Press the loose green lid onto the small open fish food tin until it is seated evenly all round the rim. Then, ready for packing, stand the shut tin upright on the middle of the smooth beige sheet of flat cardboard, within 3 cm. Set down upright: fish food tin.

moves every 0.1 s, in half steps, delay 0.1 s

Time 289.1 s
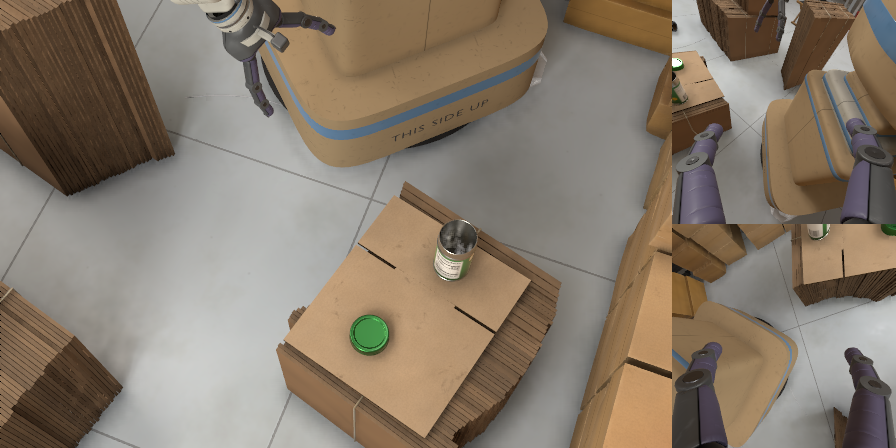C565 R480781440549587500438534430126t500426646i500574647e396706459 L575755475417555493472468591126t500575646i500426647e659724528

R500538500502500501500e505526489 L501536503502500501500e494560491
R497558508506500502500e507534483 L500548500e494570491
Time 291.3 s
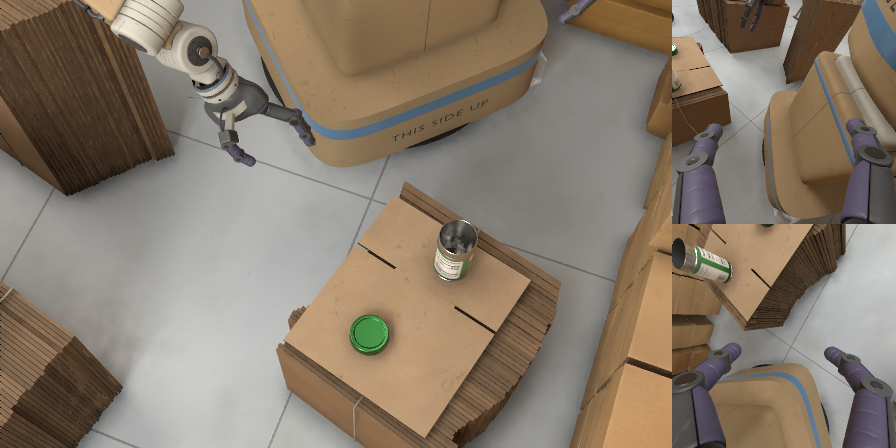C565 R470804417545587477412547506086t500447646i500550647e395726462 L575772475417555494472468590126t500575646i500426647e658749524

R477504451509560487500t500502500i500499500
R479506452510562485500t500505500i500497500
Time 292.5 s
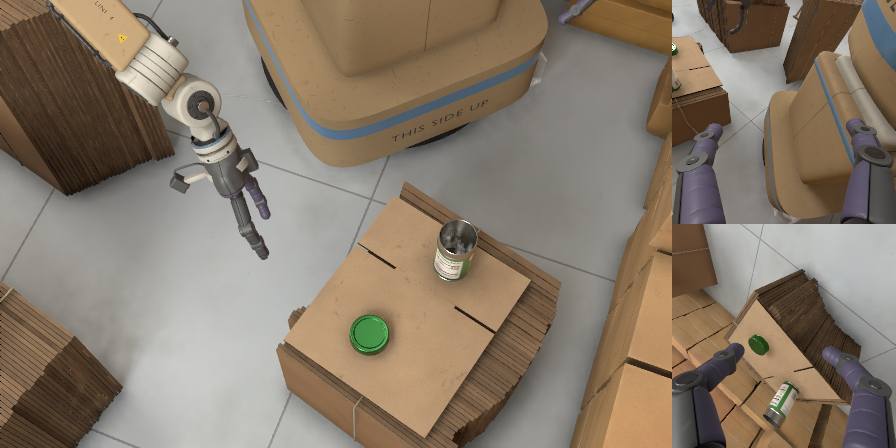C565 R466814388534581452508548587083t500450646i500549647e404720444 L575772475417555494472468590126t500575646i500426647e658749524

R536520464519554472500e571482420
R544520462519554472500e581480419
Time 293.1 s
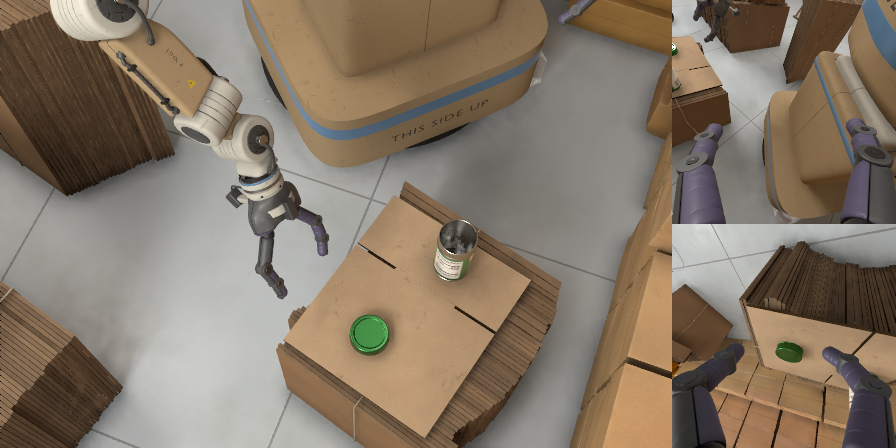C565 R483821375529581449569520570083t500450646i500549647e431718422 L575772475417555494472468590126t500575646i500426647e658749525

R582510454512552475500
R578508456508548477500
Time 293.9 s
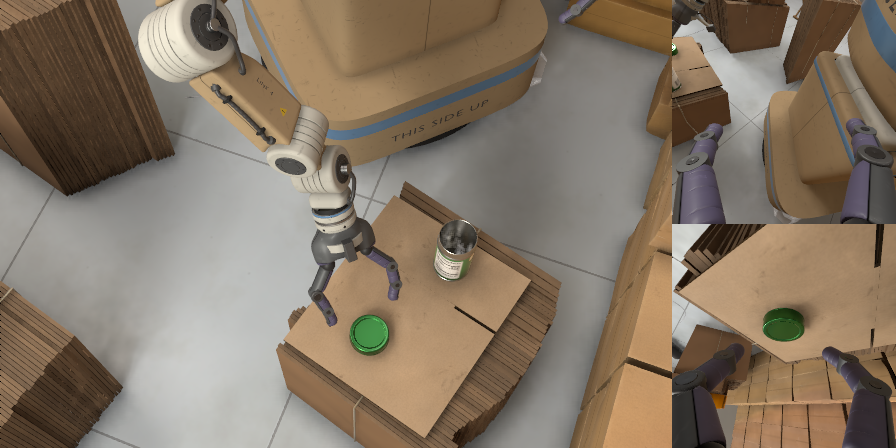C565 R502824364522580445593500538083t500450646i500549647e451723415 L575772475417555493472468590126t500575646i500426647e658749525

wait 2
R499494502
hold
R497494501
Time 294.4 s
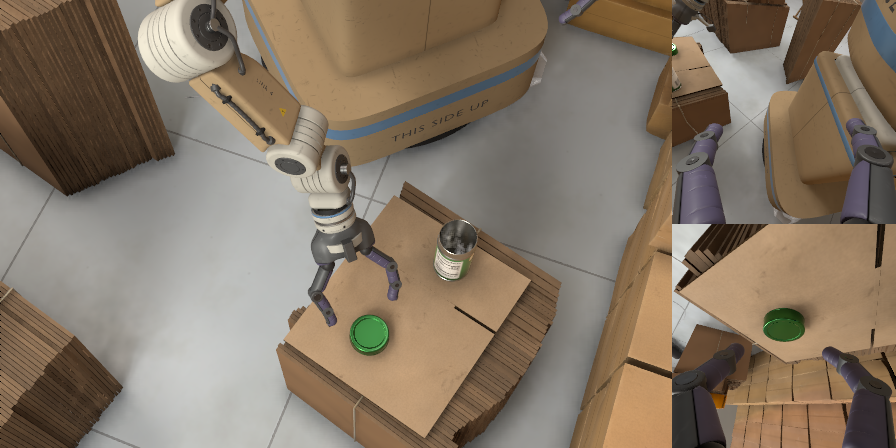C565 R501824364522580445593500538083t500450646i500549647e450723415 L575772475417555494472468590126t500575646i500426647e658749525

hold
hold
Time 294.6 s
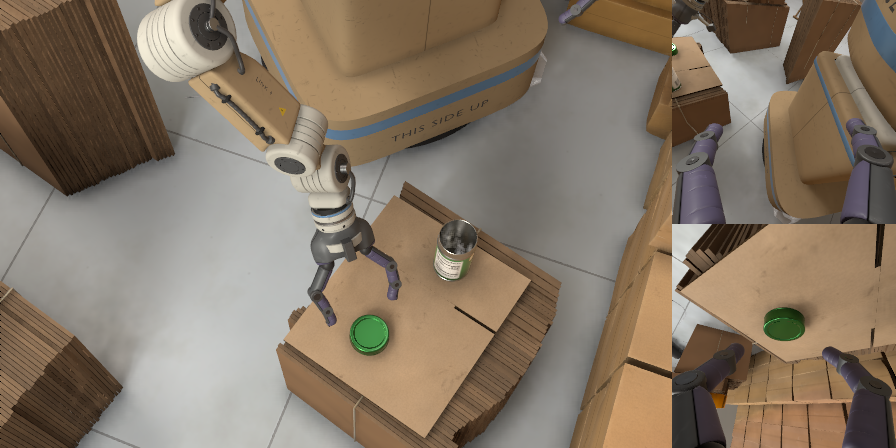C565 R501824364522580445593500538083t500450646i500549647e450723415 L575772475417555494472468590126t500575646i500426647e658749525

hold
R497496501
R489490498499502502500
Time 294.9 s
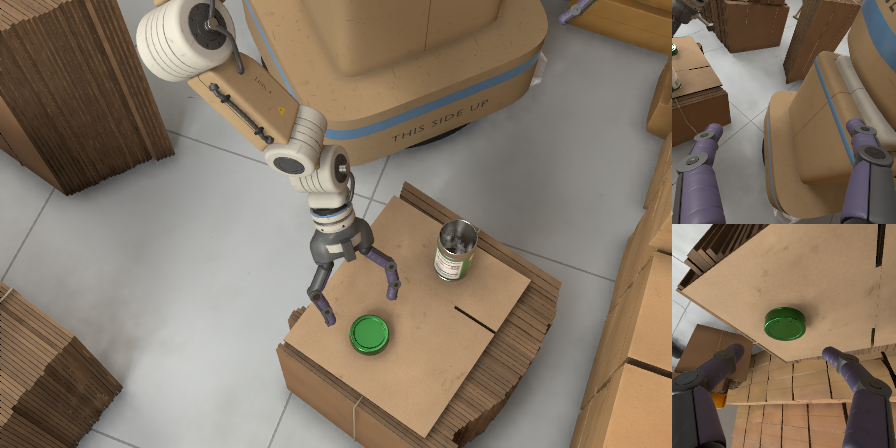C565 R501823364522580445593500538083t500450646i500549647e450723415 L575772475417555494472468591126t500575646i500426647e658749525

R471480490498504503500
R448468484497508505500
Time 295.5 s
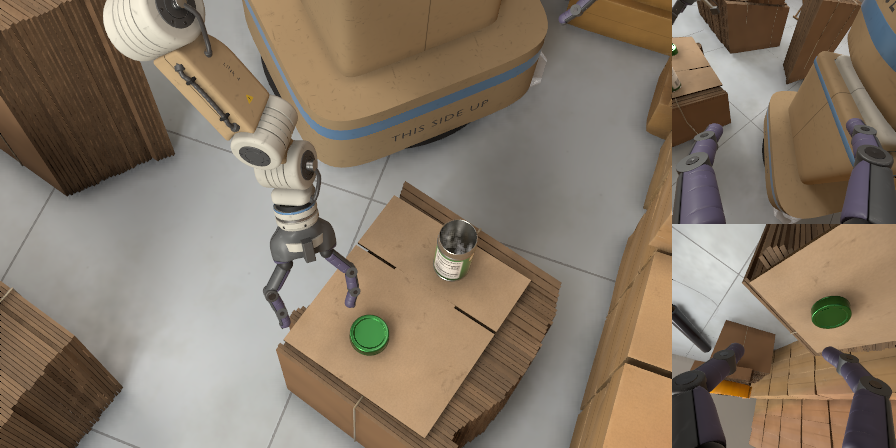C565 R480812359511579440596508528083t500450646i500549647e439712418 L575772475417555494472468590126t500575646i500426647e658749525

R372438508499524509500e432454536 Le498500499
R373438524501526506500e428458546
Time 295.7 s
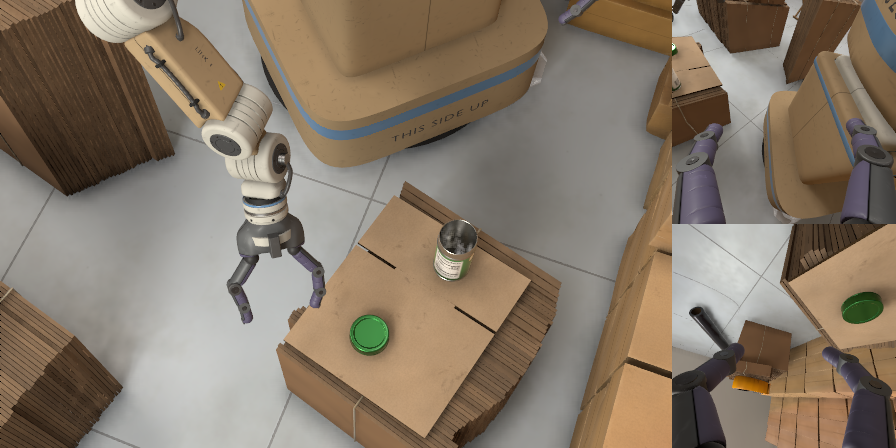C565 R466805359504579439597511520083t500450646i500549647e431707423 L575772475417555493472468591126t500575646i500426647e658749525

R382448539502524504500e426468554
R402452550503522499500e427478559
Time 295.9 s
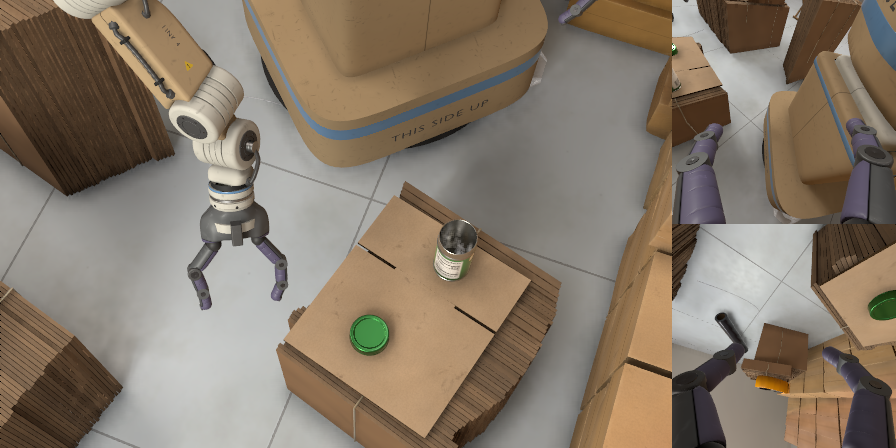C565 R453800363498580440599512511083t500450646i500549647e422703429 L575772475417555494472468591126t500575646i500426647e657749525

R424458555505518496500e434488559
R451460556506510494500e438502560
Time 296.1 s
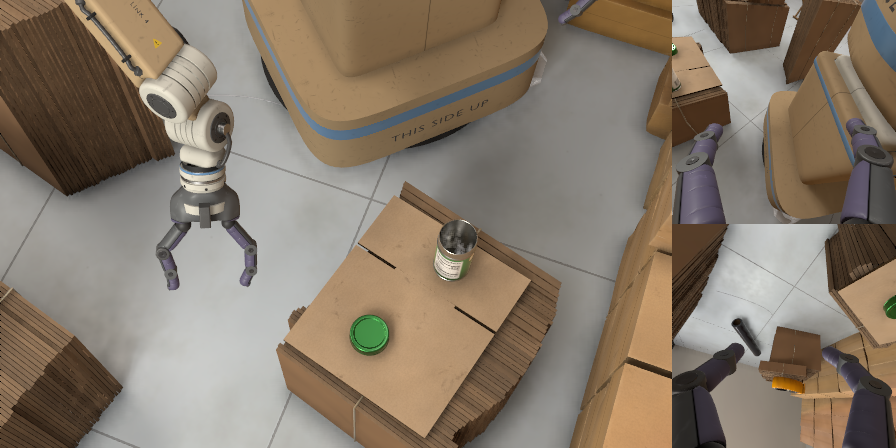C565 R445796369495581441599510505083t500450646i500549647e414702436 L575772475417555494472468591126t500575646i500426647e658749525

R476464554504502493500e445514557
R499468548503496492500e454526551
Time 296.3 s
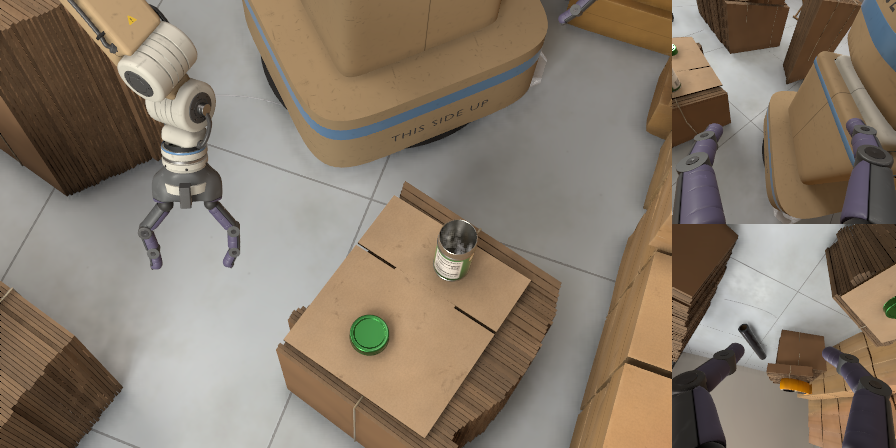C565 R442793374497582443600507504083t500450646i500549647e407704443 L575772475417555494472468590126t500575646i500426647e657749525

R519470544503492492500e463540540
R535472541501486491500e472550532
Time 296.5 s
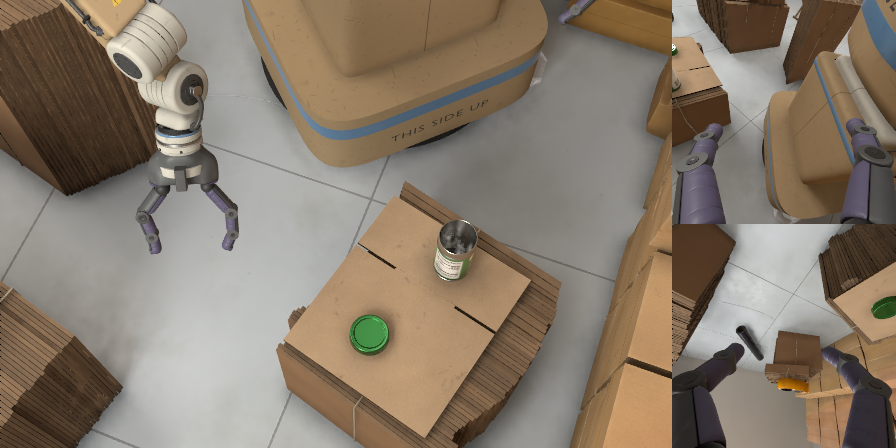C565 R444790379502582443600503507083t500450646i500549647e402709448 L575772475417555494472468590126t500575646i500426647e657749525

R546474536499482490500e481546521
R555474532497478491500e487548513
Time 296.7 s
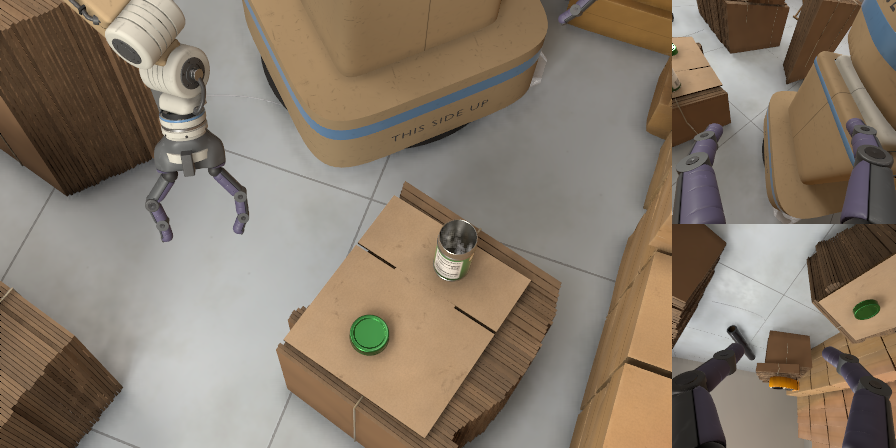C565 R450787382508582443599500514083t500450646i500549647e400715451 L575772475417555494472468590126t500575646i500426647e657749525

R559474530496476492500e493550510
R558474525494476494500e499550502 Le498500496
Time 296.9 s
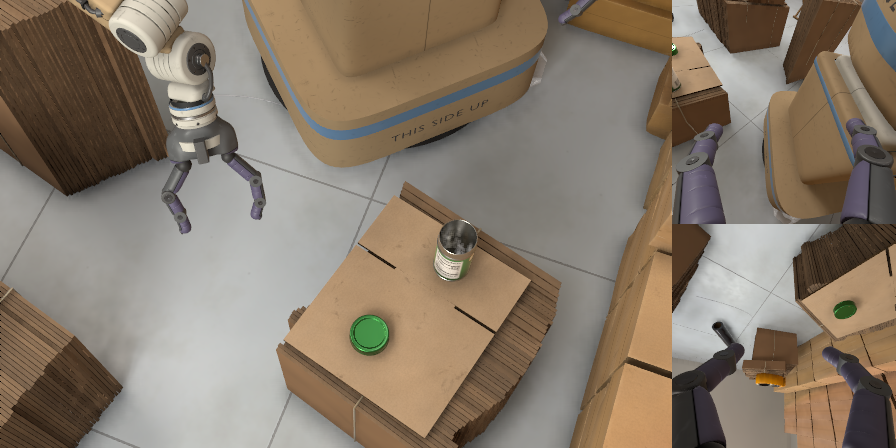C565 R457785385516581443597497522083t500450646i500549647e399720452 L575772475417555494472468591126t500575646i500426647e657749525

R556474521494476494500e508546496
R551474517493478496500e511542491
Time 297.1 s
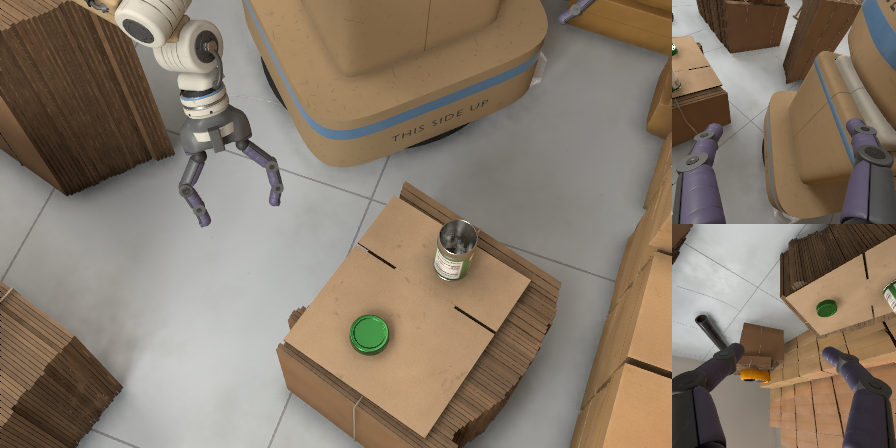C565 R463782387523579443595495531083t500450646i500549647e400725452 L575772475417555494472468590126t500575646i500426647e657749525

R543478515493482496500e510536492
R534480511494486498500
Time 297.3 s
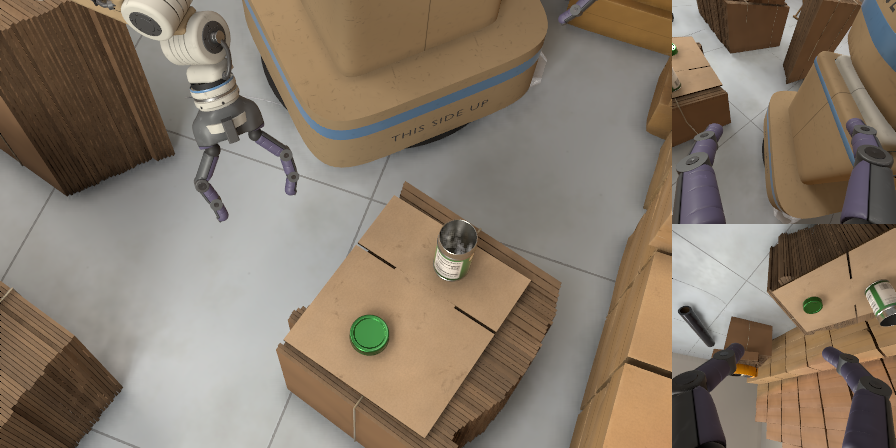C565 R468780389527577443593495538083t500450646i500549647e400728451 L575772475417555494472468591126t500575646i500426647e657749525

R523484508496488499500
R514490504
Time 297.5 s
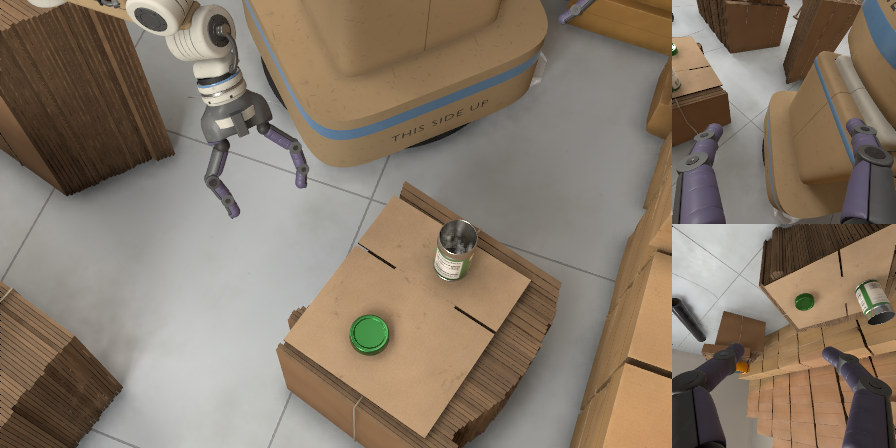C565 R471779390530576443591496542083t500450646i500549647e401730450 L575772475417555494472468590126t500575646i500426647e657749525

R505496503498498499500
hold
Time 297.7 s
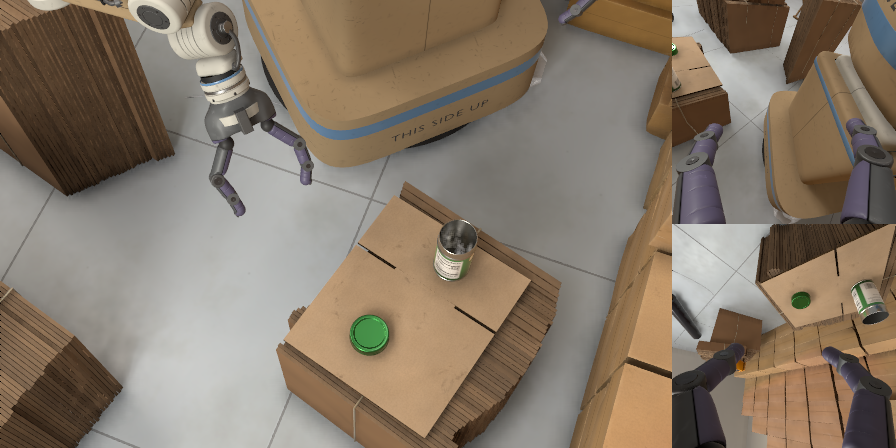C565 R472778390531576443590496543083t500450646i500549647e402730450 L575772475417555494472468590126t500575646i500426647e657749525

hold
hold
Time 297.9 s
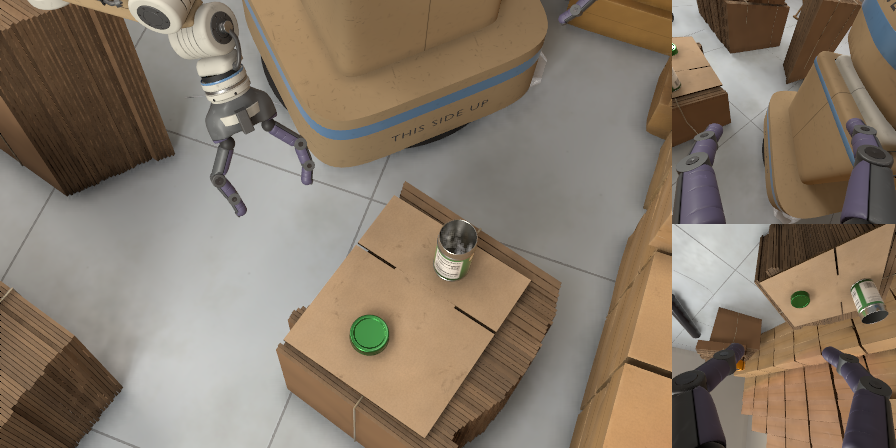C565 R472778390531576442590496543083t500450646i500549647e401730450 L575772475417555494472468590126t500575646i500426647e657749525

R506510494
R516524487502502501500e521540476
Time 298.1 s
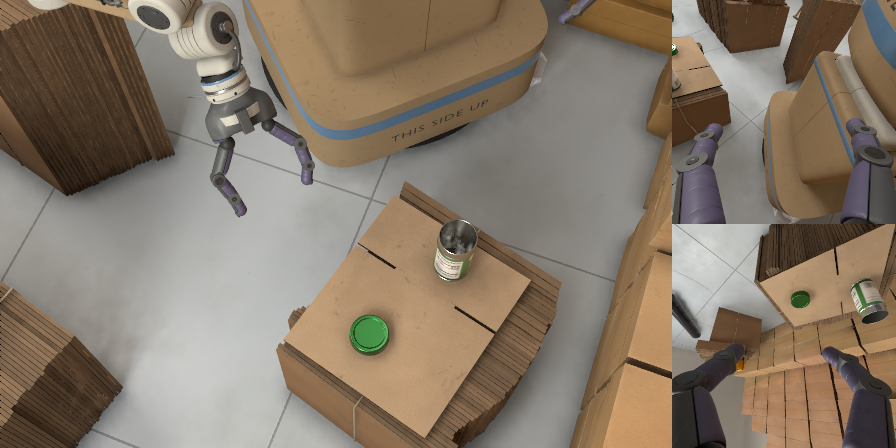C565 R472779389531576442590496543083t500450646i500549647e402732450 L575772475417555493472468591126t500575646i500426647e657749525

R527540477e537550467
R537552470501502503500e543556464
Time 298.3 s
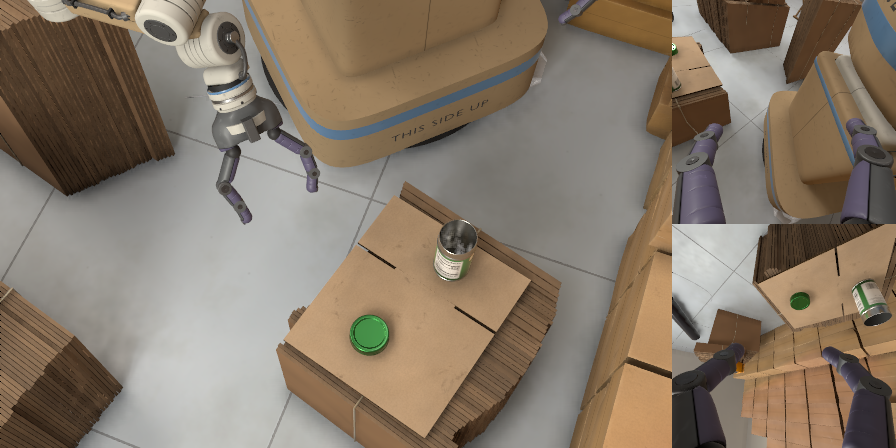C565 R475784387530576443591496542083t500450646i500549647e405736446 L575772475417555494472468590126t500575646i500426647e657749525

R545566465502502504500e554564462
R550572461502502504500e560570468
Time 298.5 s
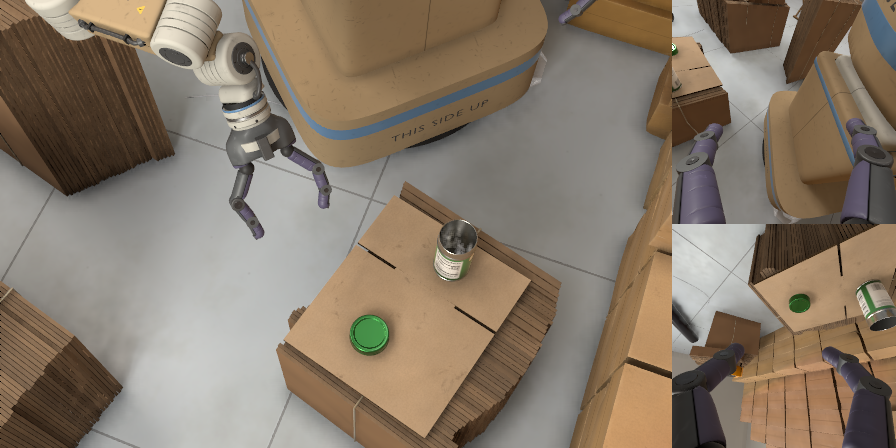C565 R480791383529577443591496542083t500450646i500549647e410743442 L575772475417555493472468591126t500575646i500426647e657749525

R552576458501504503500e564574476
R551574457501504503500
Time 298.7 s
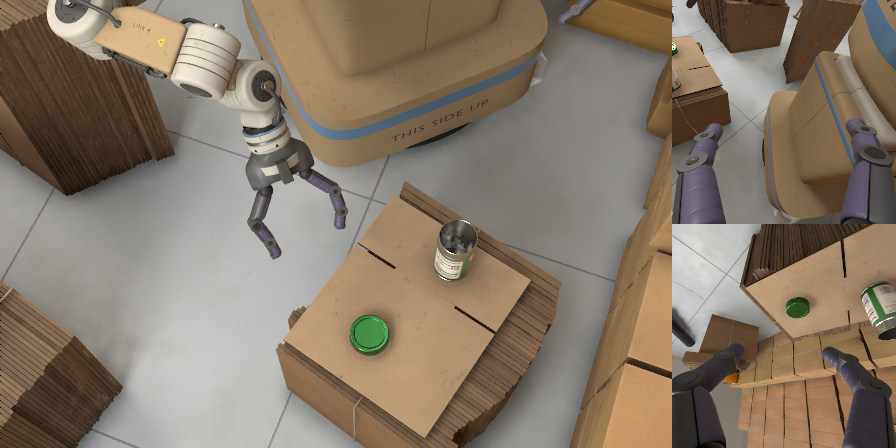C565 R485799378527578444591497541083t500450646i500549647e417750440 L575772475417555493472468590126t500575646i500426647e657749525

R549576458501504503500
R551576460501504503500
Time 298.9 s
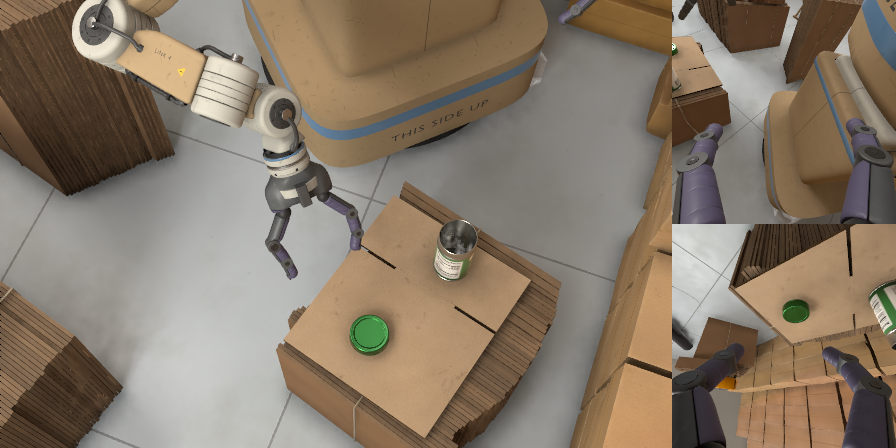C565 R491808373526579444592498540083t500450646i500549647e424757438 L575772475417555493472468590126t500575646i500426647e658749525

R546568463501502503500
R538558468501502503500
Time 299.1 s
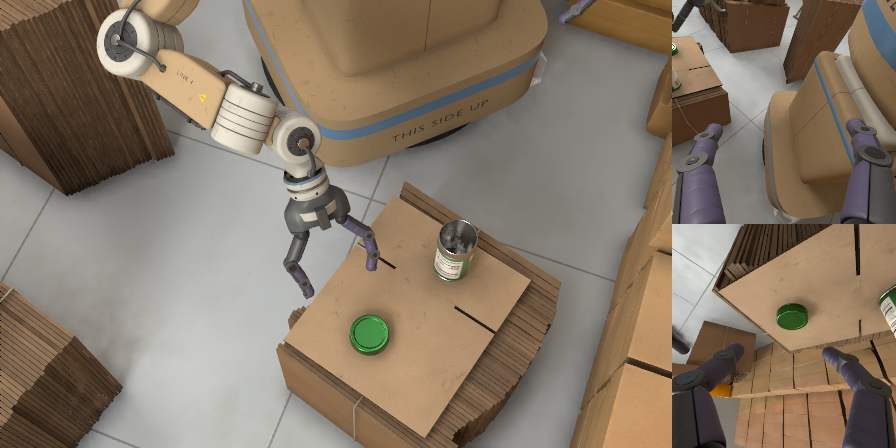C565 R496816369525580445592499539083t500450646i500549647e430761437 L575772475417555493472468590126t500575646i500426647e658749525

R528544476
R518528483499502502500
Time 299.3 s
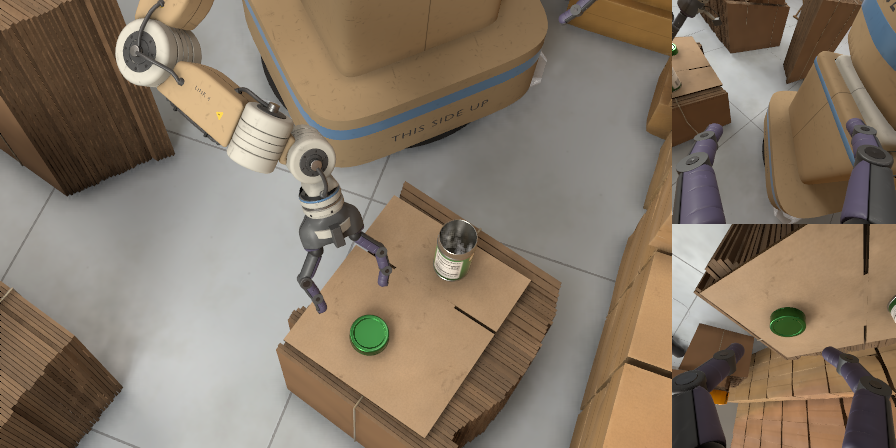C565 R499821366523580445592499539083t500450646i500549647e435764436 L575772475417555493472468590126t500575646i500426647e658749525

R508512491
hold
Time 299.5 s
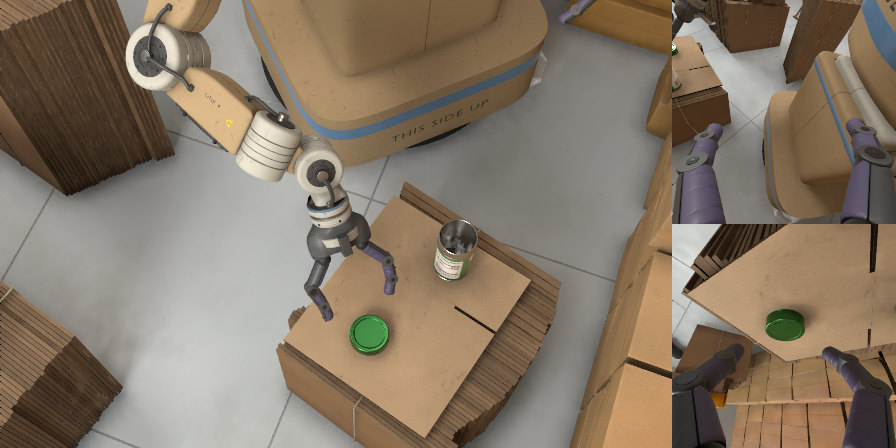C565 R501823365523580445592500538083t500450646i500549647e437764436 L575772475417555493472468591126t500575646i500426647e658749525

hold
hold
R503508495
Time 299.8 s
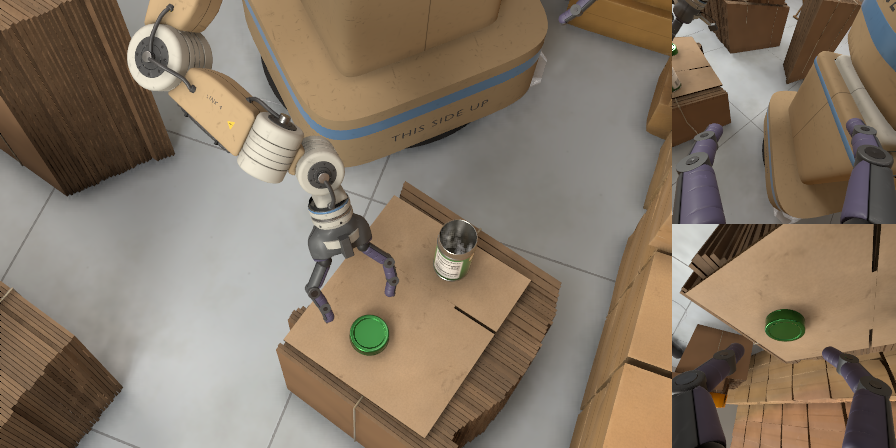C565 R501823365523580445592500538083t500450646i500549647e436764436 L575772475417555494472468591126t500575646i500426647e658749525

R505520489
R509532482
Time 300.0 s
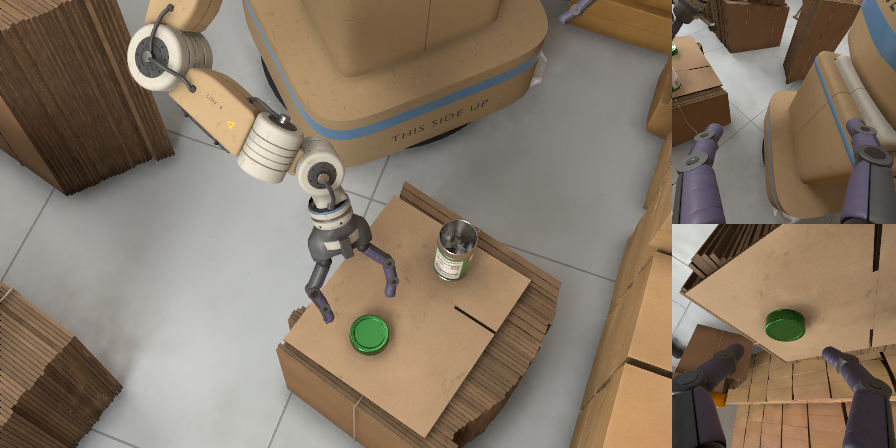C565 R501825364523580445592500538083t500450646i500549647e438765436 L575772475417555493472468590126t500575646i500426647e658749525

R510536478
R510536478
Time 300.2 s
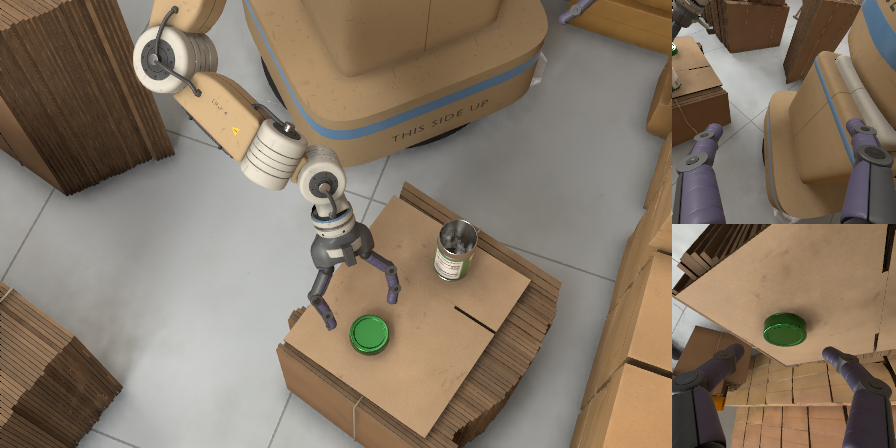C565 R502829362523580445592500538083t500450646i500549647e441766435 L575772475417555493472468590126t500575646i500426647e658749525

R508534481
R506524487
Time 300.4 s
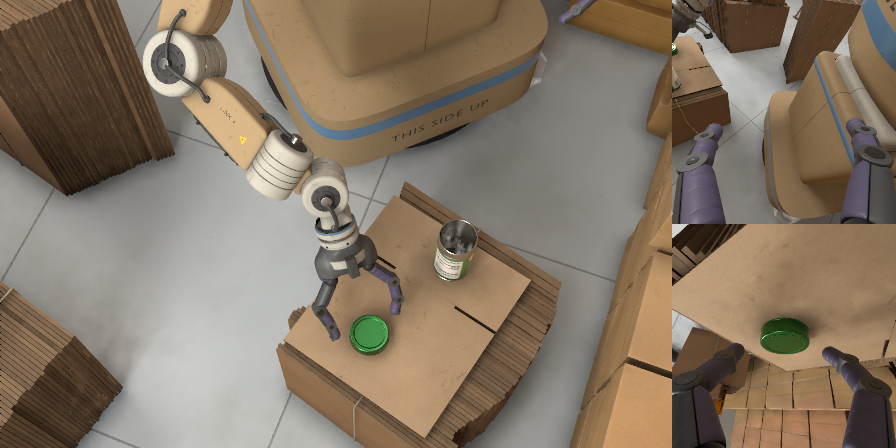C565 R503833360523580445592500538083t500450646i500549647e444767435 L575772475417555494472468590126t500575646i500426647e658749525

R504516491
hold
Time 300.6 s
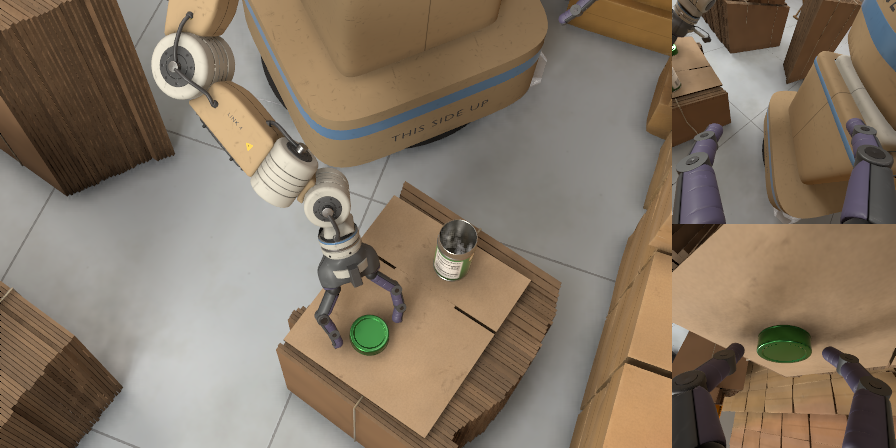C565 R504836358523580445592500538083t500450646i500549647e445767435 L575772475417555494472468590126t500575646i500426647e658749525

R500500500
hold
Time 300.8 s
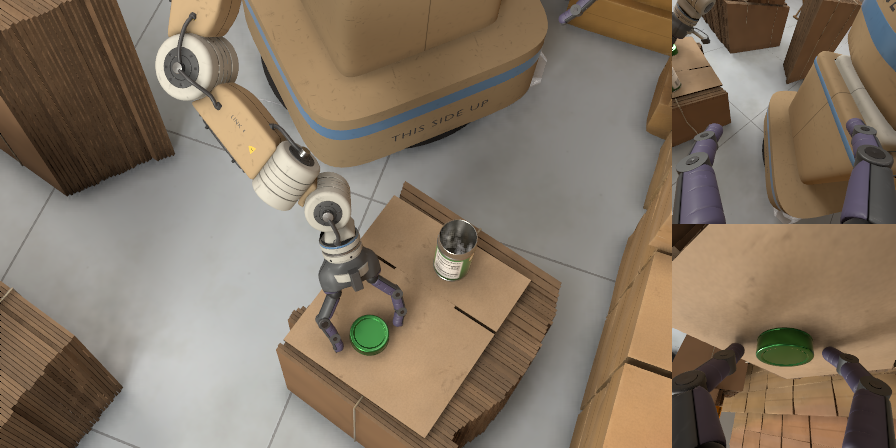C565 R504837358523580445592500538083t500450646i500549647e446767434 L575772475417555494472468591126t500575646i500426647e658749525

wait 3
R502498501
hold
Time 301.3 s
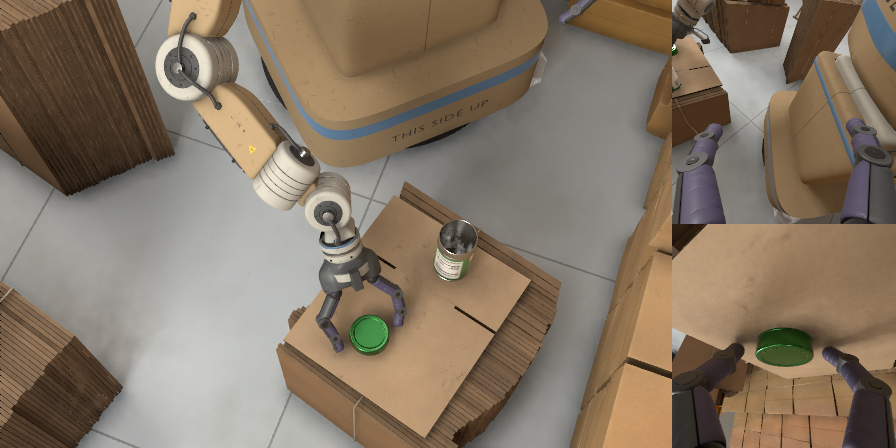C565 R504837358523580445592500538083t500450646i500549647e446767435 L575772475417555494472468590126t500575646i500426647e658749525

R502496501
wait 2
Rt500508500i500494500
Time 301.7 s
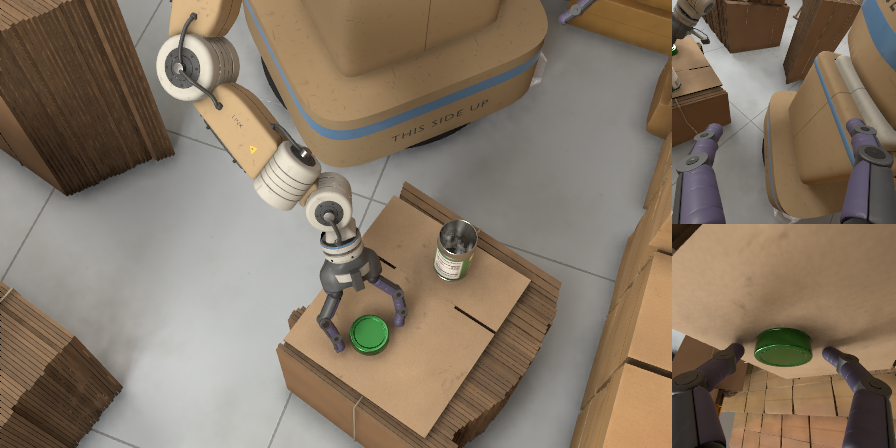C565 R504837358523580445592500538083t500450646i500549647e446767434 L575772475417555494472468590126t500575646i500426647e658749525

Rt500514500i500488500
hold
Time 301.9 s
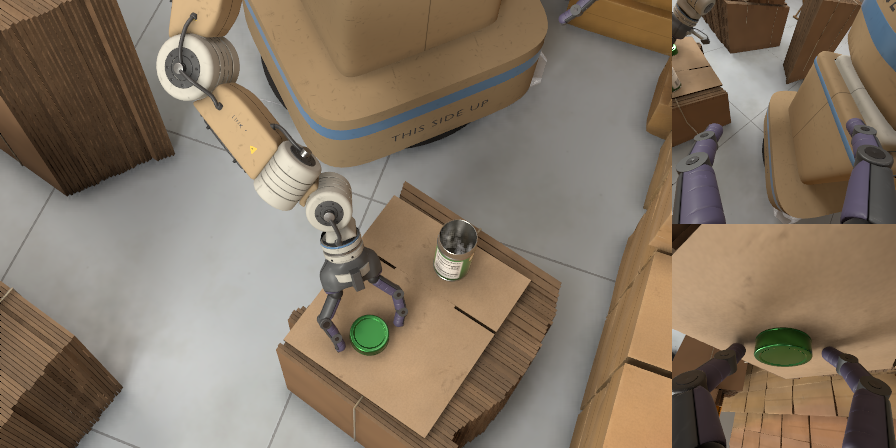C565 R504837358523580445592500538072t500456646i500545647e446767434 L575772475417555494472468590126t500575646i500426647e658749525

Rt500508500i500488500
Ri500492499
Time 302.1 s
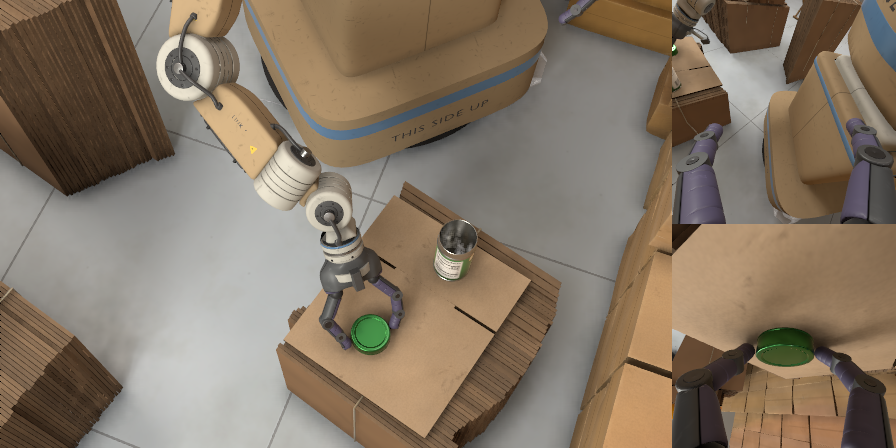C565 R504837358523580445592500538063t500461646i500540647e446767434 L575772475417555494472468591126t500575646i500426647e658749525

Rt500517496i500474494
Rt500530491i500458485
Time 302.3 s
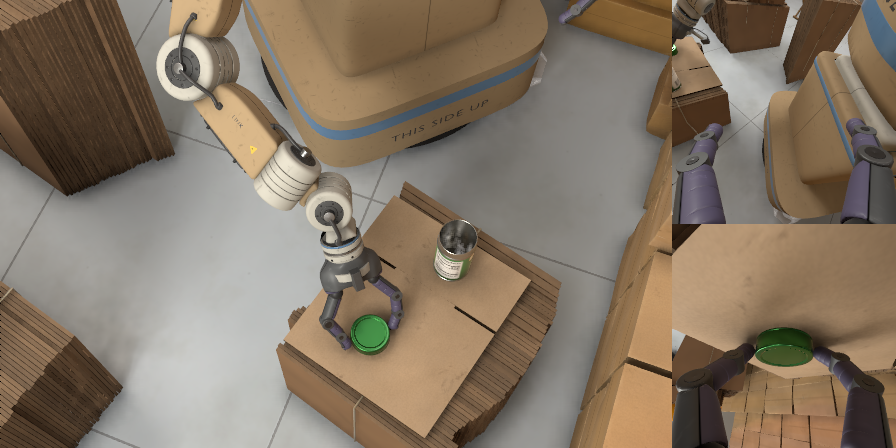C565 R504837358523580445592500538061t500461646i500538647e446767434 L575772475417555494472468591126t500575646i500426647e658749525

Rt500534489i500454482
R501494503t500536488i500452481
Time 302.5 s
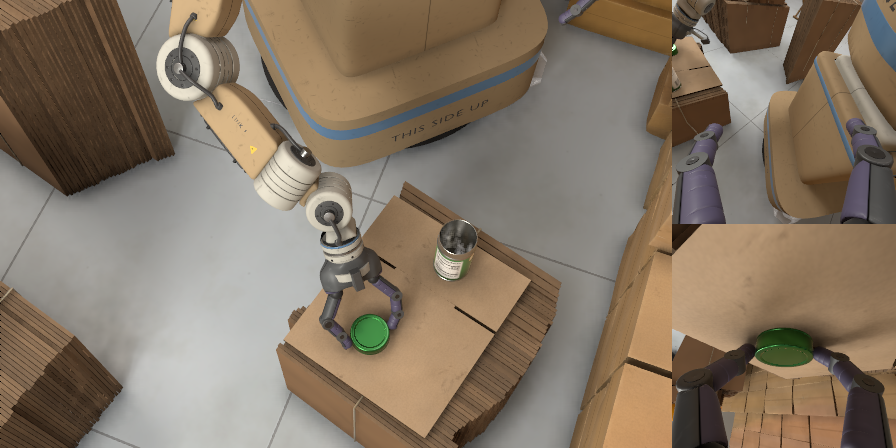C565 R504837358523580445592500538059t500463645i500538646e446767434 L575772475417555494472468590126t500575646i500426647e658749525

R506480509
R514460514500498500500
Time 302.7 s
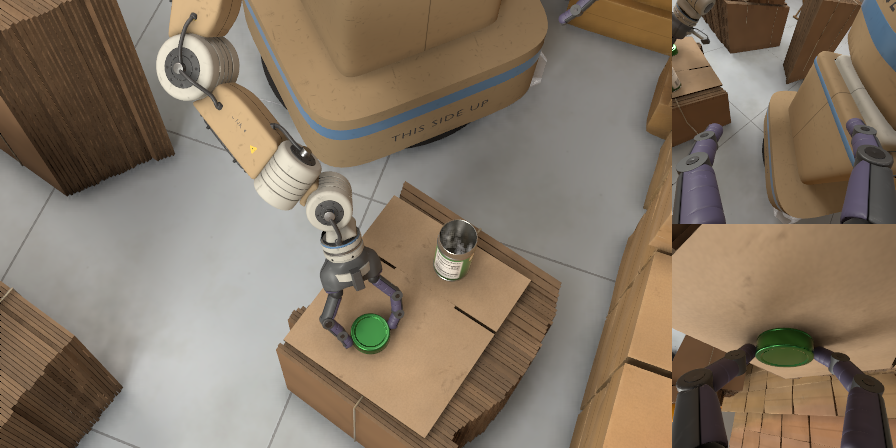C565 R505835359523580445592500538058t500463645i500538646e445767435 L575772475417555494472468590126t500575646i500426647e658749525

R522438522500494500500t500534489
R530420527500492500500
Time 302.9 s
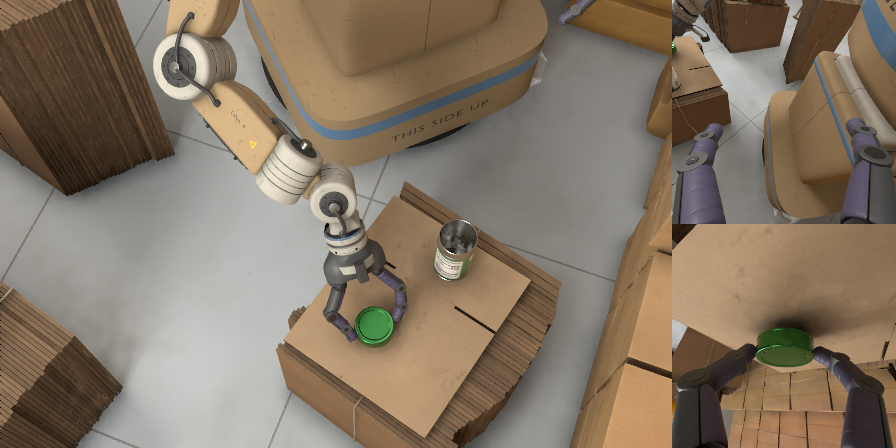C565 R507829361524580445592500540058t500463645i500538646e444766434 L575772475417555494472468590126t500575646i500426647e658749525

R537408534500492500500
R544404539501490498500
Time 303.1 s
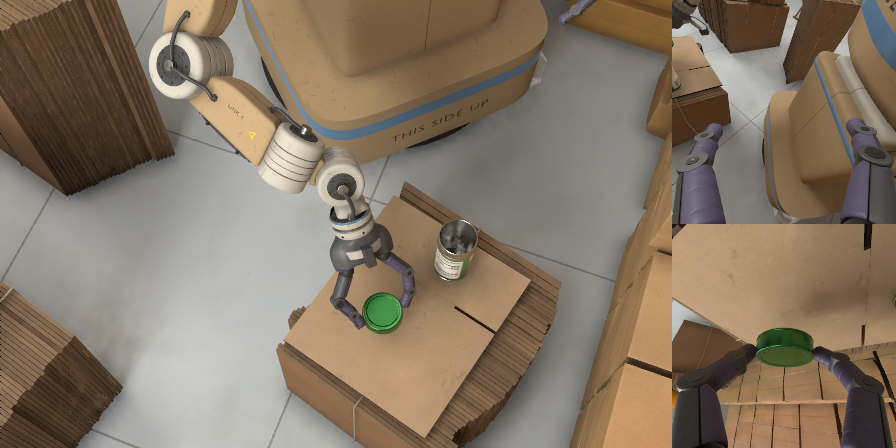C565 R511820364526580445591500542058t500463645i500538646e444765433 L575772475417555494472468591126t500575646i500426647e658749525

R550406543501490498500
R555416547502490501500e552484472
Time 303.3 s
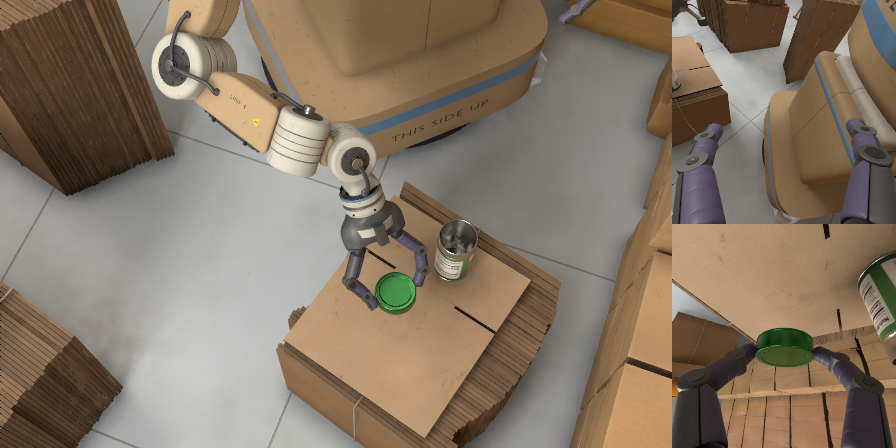C565 R516811369528580446589499546058t500463645i500538646e447764432 L575772475417555494472468591126t500575646i500426647e657749525

R564434555502490501500e560476468
R573450563502490501500e561468466
